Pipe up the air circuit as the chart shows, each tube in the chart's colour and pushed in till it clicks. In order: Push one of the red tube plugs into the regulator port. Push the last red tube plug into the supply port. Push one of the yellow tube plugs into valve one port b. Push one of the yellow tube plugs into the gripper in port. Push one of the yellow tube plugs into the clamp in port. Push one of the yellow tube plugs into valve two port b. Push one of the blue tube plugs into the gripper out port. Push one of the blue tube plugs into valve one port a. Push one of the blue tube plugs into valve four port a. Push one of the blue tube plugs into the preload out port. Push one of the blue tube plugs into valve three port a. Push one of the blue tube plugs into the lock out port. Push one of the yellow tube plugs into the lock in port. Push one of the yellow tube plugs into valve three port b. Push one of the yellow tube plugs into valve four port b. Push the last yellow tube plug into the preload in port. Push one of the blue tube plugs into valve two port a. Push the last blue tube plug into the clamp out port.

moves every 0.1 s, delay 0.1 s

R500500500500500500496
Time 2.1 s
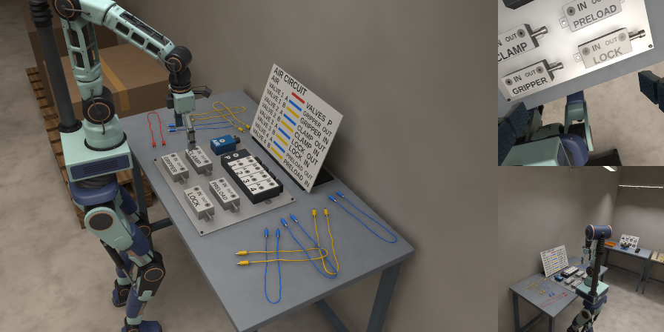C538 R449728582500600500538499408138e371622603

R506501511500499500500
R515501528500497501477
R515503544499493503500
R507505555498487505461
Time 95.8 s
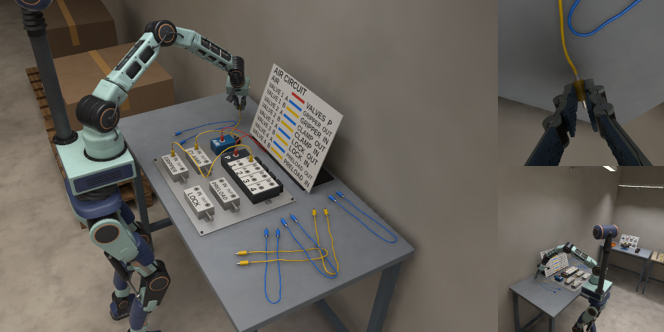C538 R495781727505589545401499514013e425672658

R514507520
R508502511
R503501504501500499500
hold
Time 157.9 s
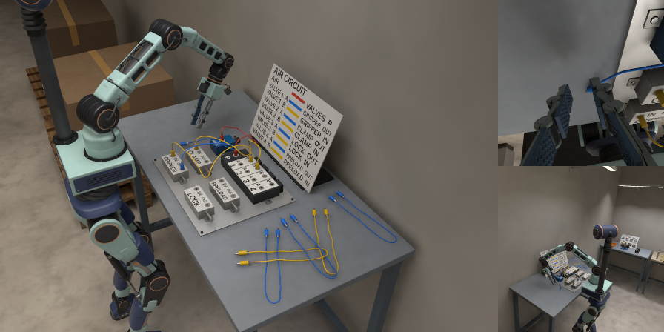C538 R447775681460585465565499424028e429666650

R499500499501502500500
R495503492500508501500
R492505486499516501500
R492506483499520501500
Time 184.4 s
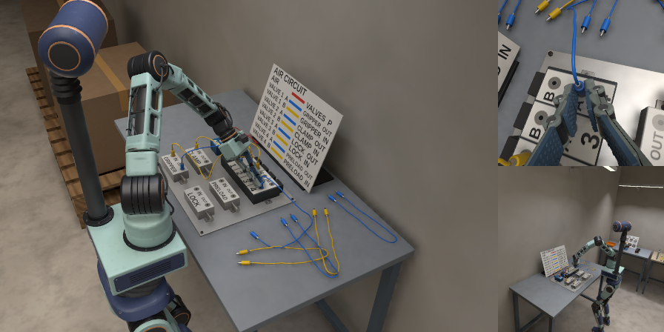C538 R510774583554577467448500415013e429657563

hold
R500498500
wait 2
R500498500500500500510
hold
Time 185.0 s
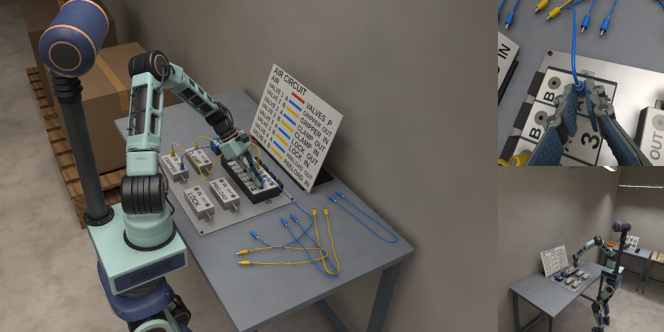C538 R510774583554578467448500415013e430656563

hold
hold
R495495503
R488485507
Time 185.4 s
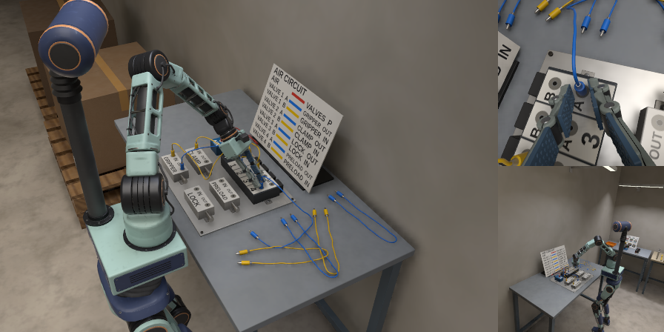C538 R509773584554577467448500415023e430655562

R482477511
R480475512
R482473510
R484467507501501502500
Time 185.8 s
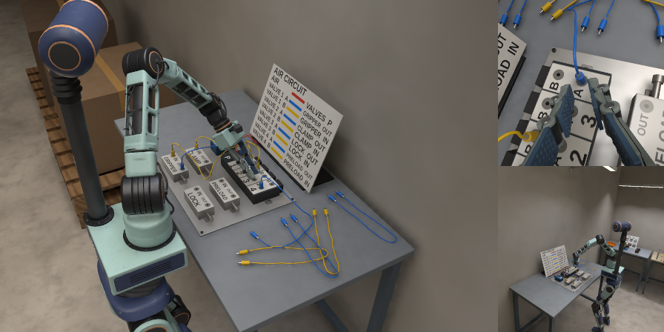C538 R502763588554578467448500414023e425650557

R491462494504502506503
R500458476507504512500
R508464459510506517503
R513473449513507521500
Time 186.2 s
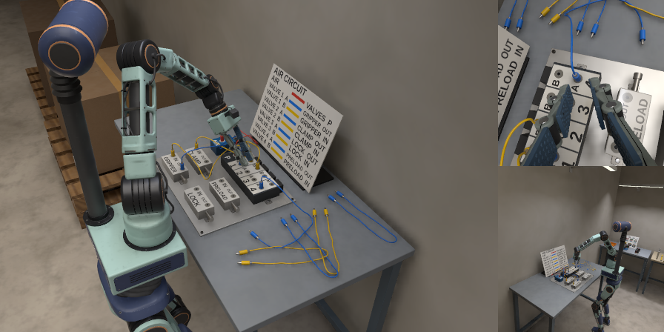C538 R500745579539588474444500417028e432634538

R515485446515507522500
R517492445517508522500
R517499445518509522500
R517505446518508522500
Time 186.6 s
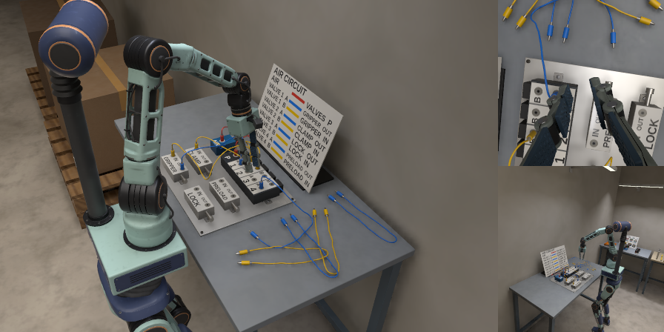C538 R507741556507600495435500424028e443626514

R517512447519507522503
R518518448519507520500
R517525451518507518500
R516533455518507516500
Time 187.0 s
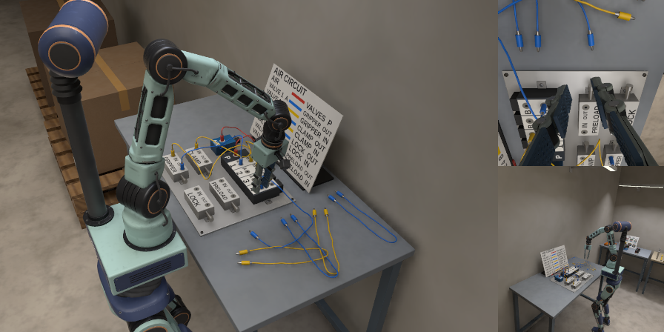C538 R514748533477595523427499431031e460630513

R514541461515506513500
R511547469510504509500
R506546481506502504500
R502540491502501501500e531525503
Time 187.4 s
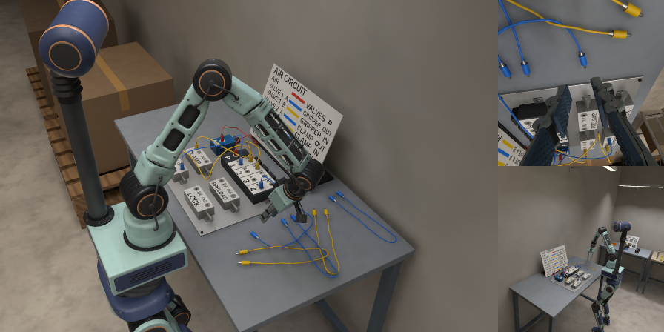C538 R519767520465585541423499436031e487644513

R500527496
R500512499
hold
R500500500
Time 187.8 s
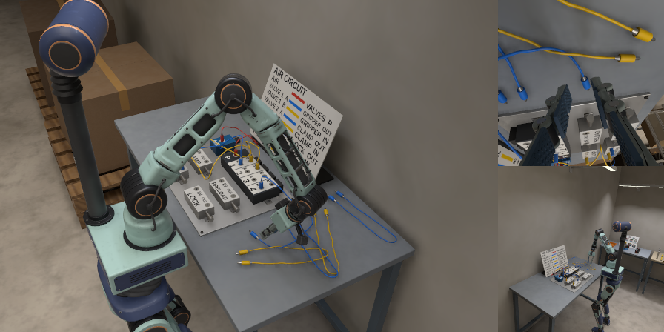C538 R519775519466585541423500436031e491649514

hold
R497502504502500502500
R490506510506500505500
R486511515510499508500
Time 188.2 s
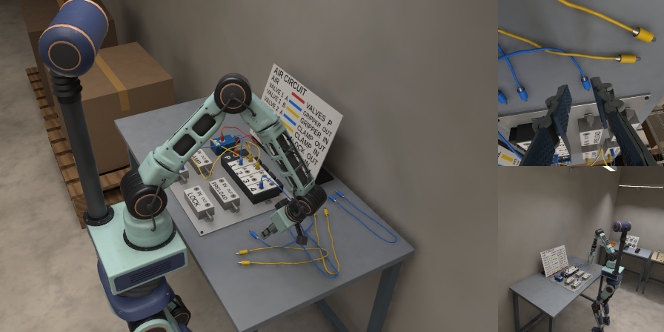C538 R518775520464583542423499436031e493650514

R485514516513499510500
R486517515513499510500
R488519512510499508500
R490519510507500506500
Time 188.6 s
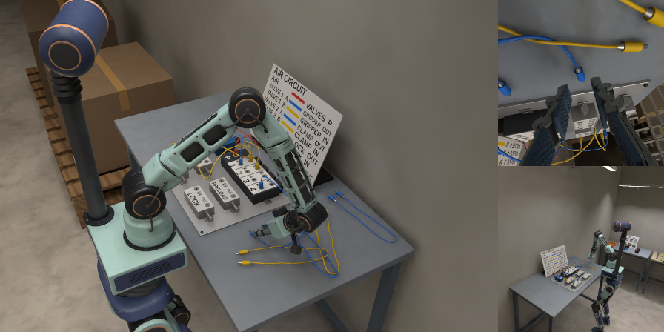C538 R511783527452567556424500434031e504662510

R493517507
R497513503
R499509501
R500506500
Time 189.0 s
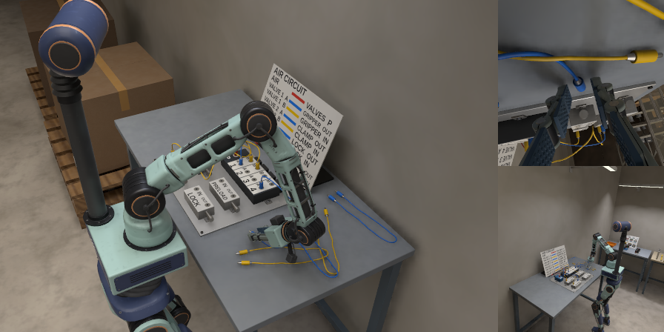C538 R509789529450564558424500435030e507667510

hold
hold
R500503500499500500490
R500503500499500500490
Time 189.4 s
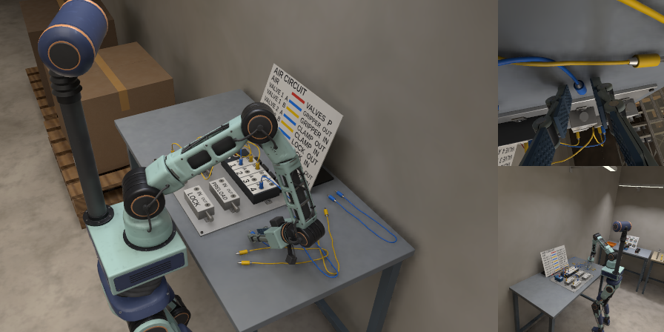C538 R509789529450564558424500435029e507667510

R500503500499500500490
R499503499499500500475
hold
hold
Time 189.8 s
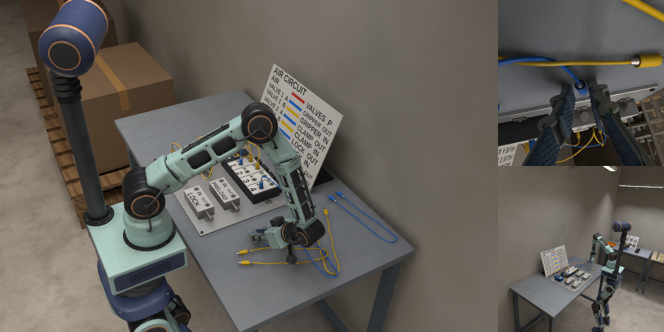C538 R510789529450564558424500435014e507668510

hold
hold
R499492500
R498472502
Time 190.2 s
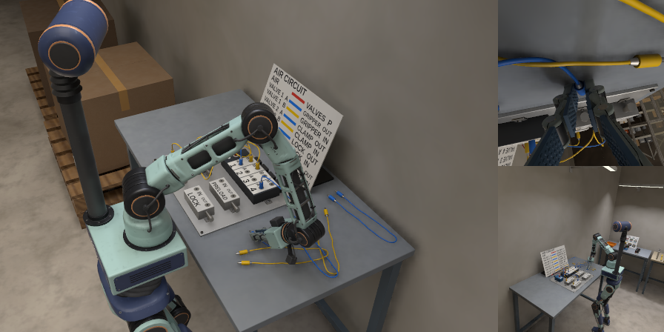C538 R509787530450564558424500435013e507666510

R494453508e472463506
R488444516e464457508
R483448525497499498500
R478456532493497495500
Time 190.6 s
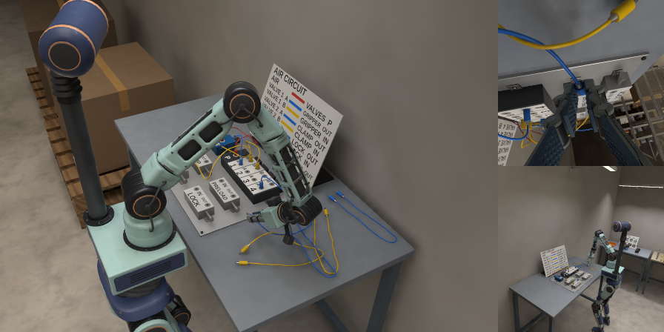C538 R504765538452568555424500435013e491648513

R475466536486495489500
R475476535479493481500
R476484531475492476500
R479489528475493475500
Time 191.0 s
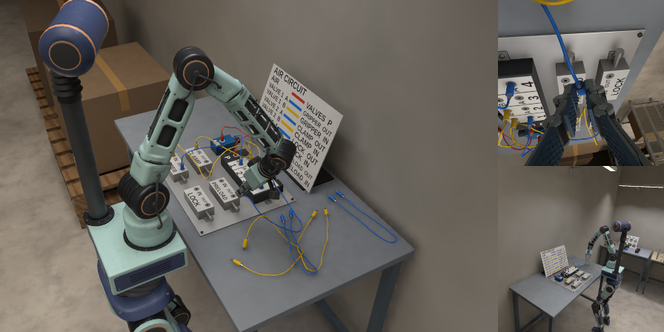C538 R493755552472593525431499427013e458629515

R483493527476493474500
R484496529476493473500
R482499530477493472500
R482503531478493471500
